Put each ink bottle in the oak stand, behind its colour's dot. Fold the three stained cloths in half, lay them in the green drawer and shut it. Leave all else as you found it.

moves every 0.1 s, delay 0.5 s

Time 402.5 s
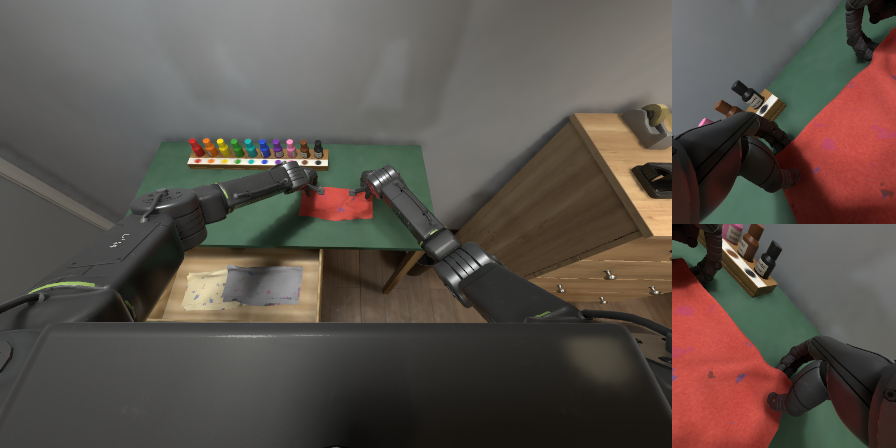C562 R526669373500600500491500600019t512524603i520555605m505555604r491534554l482533549e562611284 L480669376500600500479500402024t512478604i520442605m505442605r492466555l482467550e430591303 E500562

R500499495t501507498m499495499r500500498l500500498 L500501494i500504500m500502499
R500500496t501507498i499495499r500500498 L500501494t501494498i499503499m500504498r500500499l501500499
R500500496t501508498i499494499m500494499r500501498l500501498 L500500494t502488496i499506498m500507497r500500497l501500498
R500500496m500494498r500501498 L500500495t502485495i499508497m500509497
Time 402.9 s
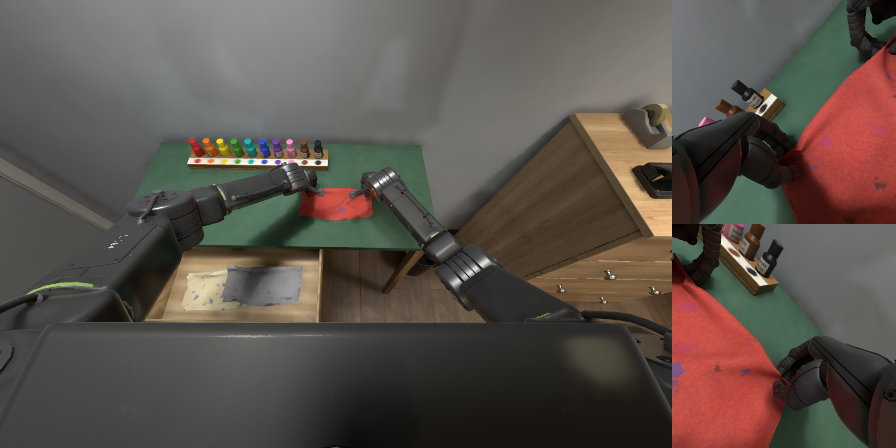C562 R526670372500600500491500600003t514534601i519550604m506550603r492534551l483533547e562611283 L480669375500600500479500402017t512475604i520445606m505446606r492466556l482467550e429591302 E500562

R500500495t501509497i499492498m500493498 L500500495i499506498r500500497l501500498
R500500495m500493497r500501499l500501499 L500500495l501500498
Rt501510496i499492497 Lt501491497i499505499m499506498r500500498
Rm500492497 Lr500500498l500500498
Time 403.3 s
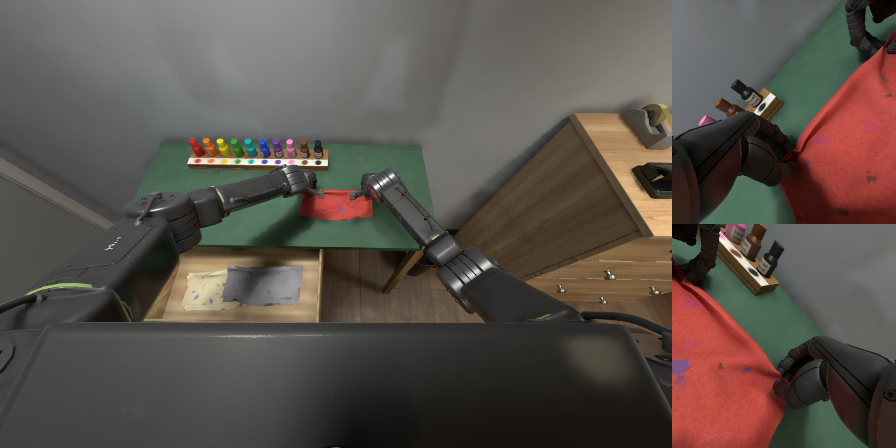C562 R526670371500600500491500600002t513535602i519550604m505549604r492534549l482533544e563612282 L480670373500600500479500402005t513468603i519450604m505451604r492466555l482467550e428591302 E500562

Rr500501499 L500500498t501490496i499506498r500500498l500500498
Li499507498m500507497r500500498l500500498
Rt501511496 Lr500500498l500500498
Ri499492498 Lr500499498
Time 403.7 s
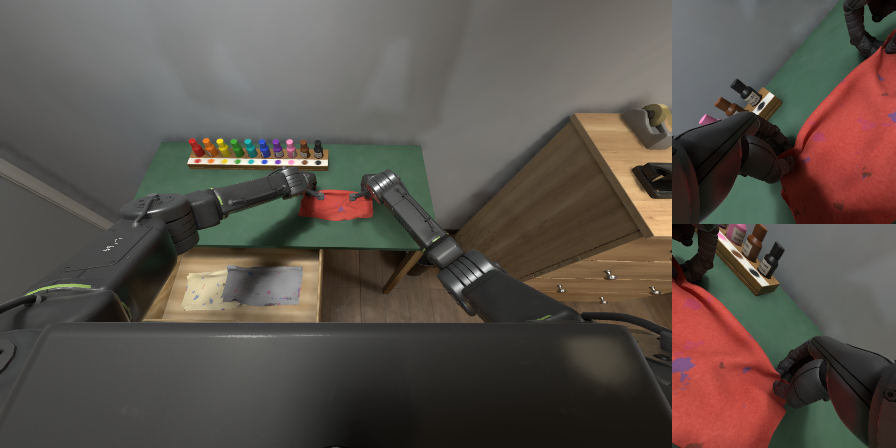C562 R526669370500600500491500600002t513534602i520549605m505549604r492535548l482535543e563612281 L479670372500600500479500402000t513464602i519452604m505452604r492467552l483467547e427592301 E500562

Ll500499499
Lm499507497
R500497497t501512496i498491497m499492497 L500496497i499507497r499499499
R500492495 L500491496t501489495l500499499
R500486494m499491496 L500485495
R500482494t501513495 L500481494t501489496r500499499e490490502
R500480494i499491497 L500480493l500499500e490490503
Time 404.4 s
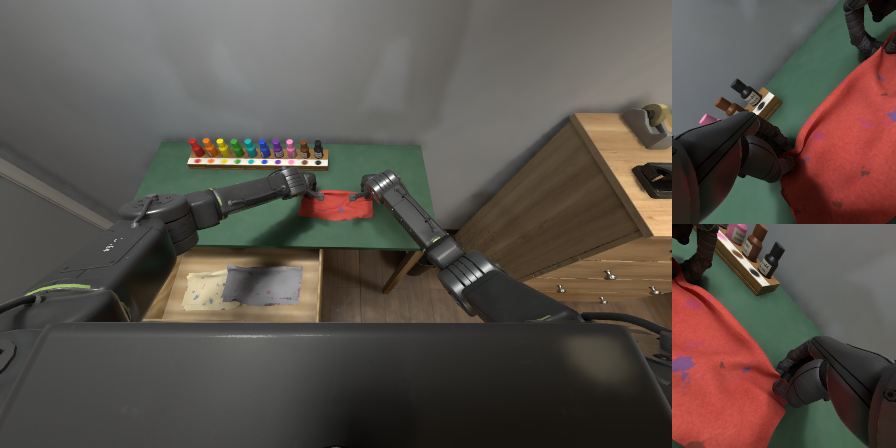C562 R526669370500600500491500600001t513534602i520548605m506548605r492536547l482535543e563612281 L479669372500600500479500402000t513464602i519452605m506453604r492466548l482467544e426592301 E500562

R500480494 L500480493
R500480494 L500481493r500499500
R500480493m499491496 L501481493
R501479491 L500480490
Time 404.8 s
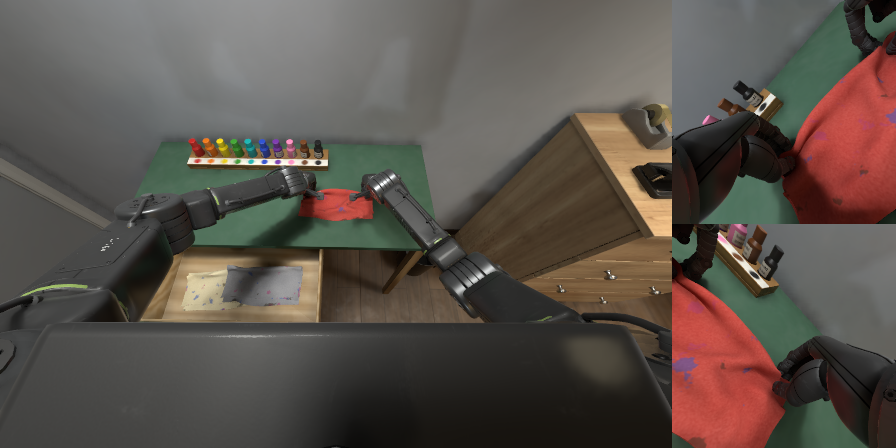C562 R526666369500600500491500600001t513534603i520547605m506548605r492536547l482535543e565613279 L479666371500600500479500402000t513465602i519452605m505454604r491465547l482466543e423590301 E500562

R501478488 L500478488500499500500
R501476486500499500500t501514494 L499476485
R500475485 L500474484
R500474485500498500500 L500474483500499500500
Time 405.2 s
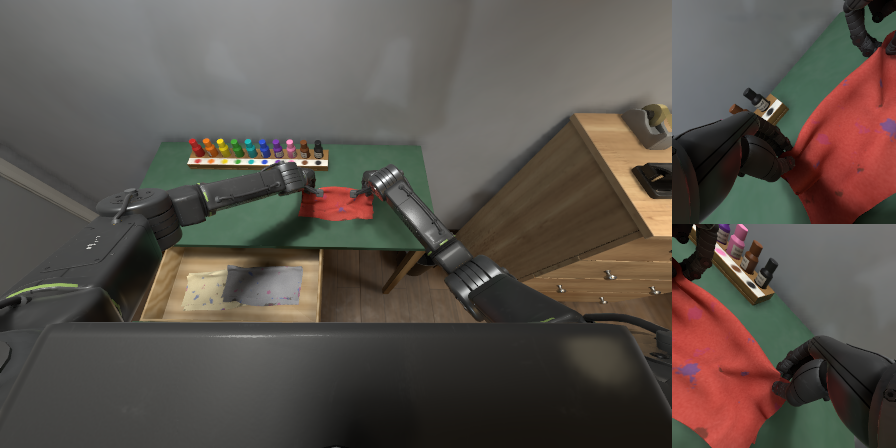C562 R526660367500600500491500600001t513534603i521547605m506548605r492536547l482535543e568613278 L479660369500600500479500402000t513464603i519452605m505453604r492464547l482465543e419587301 E500562

R500474484 L500474482500498500500e487489499
R501476484 L500475483
R500478485499499500500 L499477484
R500481488e508497501 L500481487
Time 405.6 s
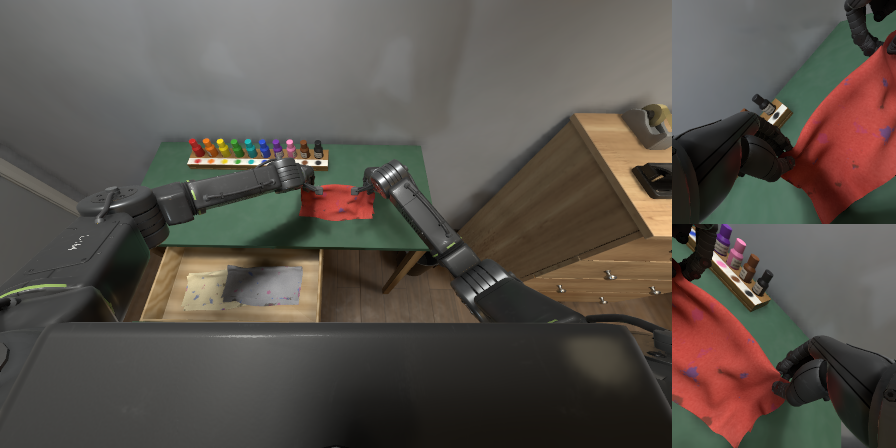C562 R526652363500600500491500600001t513534603i521547605m506547605r492536547l482535543e571613276 L479652365500600500480500402000t513464603i519452605m505453604r492464547l482465543e414585300 E500562

R500485491500499500500 L500485490
R500490494500499500500 L500490493500499500500
hold
hold
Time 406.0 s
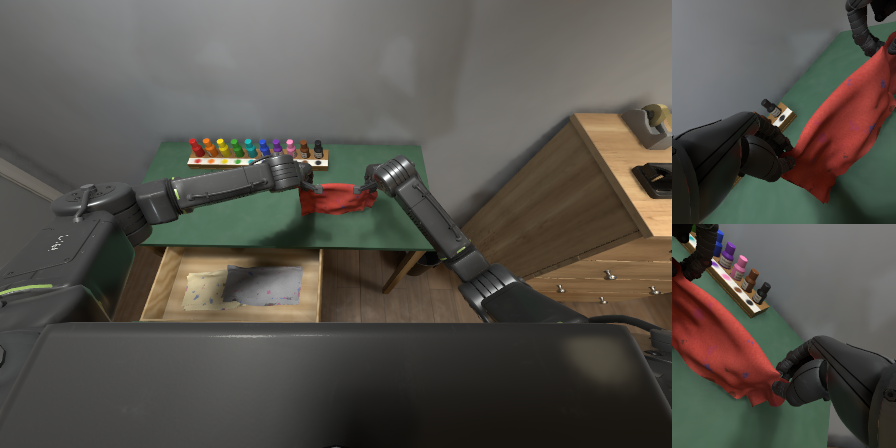C562 R526643358500600501489499599001t513534603i521547605m506547605r492536547l482535543e574613274 L479643359500600501482501402000t513464603i519452605m505453604r492464547l482465543e410581299 E500562

R501499499
hold
hold
hold
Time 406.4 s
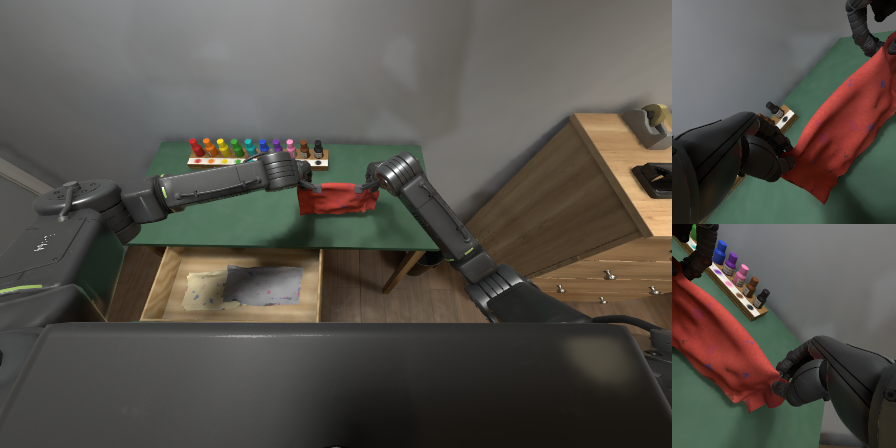C562 R526639355500600500488500599001t513534603i521547605m506547605r492536547l482535543e576613275 L479638356500600501482501402000t513464603i519452605m505453604r492464547l482465543e408580299 E500562

hold
hold
hold
hold
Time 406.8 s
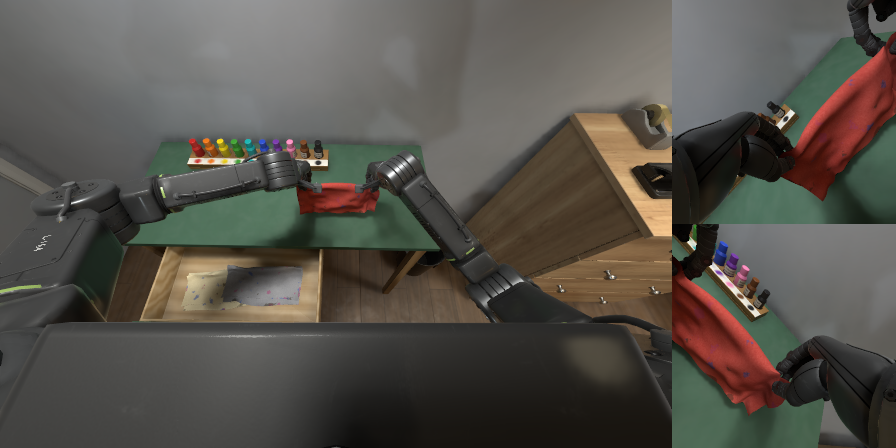C562 R526638355500600500488500599001t513534603i521547605m506547605r492536547l482535543e576613274 L479638356500600500483500402000t513464603i519452605m505453604r492464547l482465543e408580299 E500562

hold
hold
hold
hold
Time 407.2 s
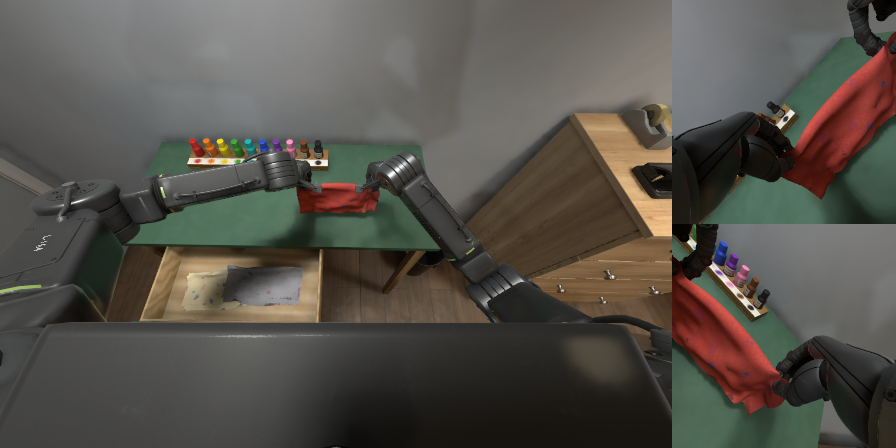C562 R526638355500600500488500599001t513534603i521547605m506547605r492536547l482535543e576613274 L479638356500600500482500402000t513464603i519452605m505453604r492464547l482465543e408580299 E500562

B500503500
B499512500
B499524500
L496500499500500500500 B498536500
L494500499 B497547500
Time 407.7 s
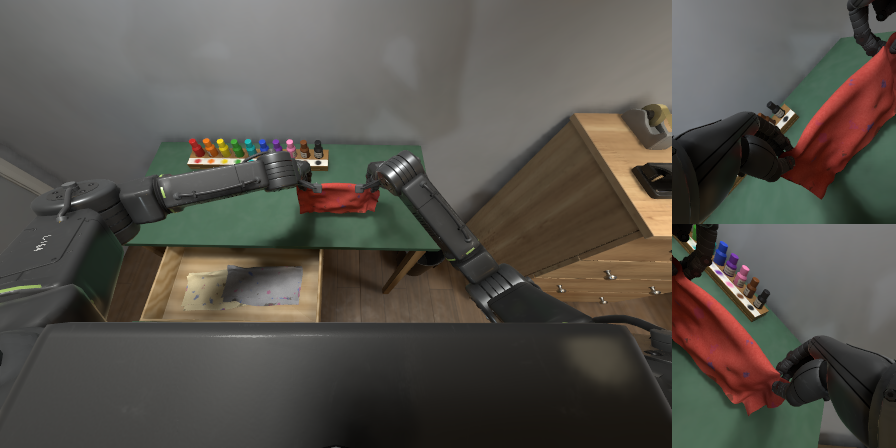C562 R526638355500600500488500599001t513534603i521547605m506547605r492536547l482535543e576613274 L479638356500600500482500402000t513464603i519452605m505453604r492464547l482465543e408580299 E500562

B496555500
B497560500
B497561500
B496560500
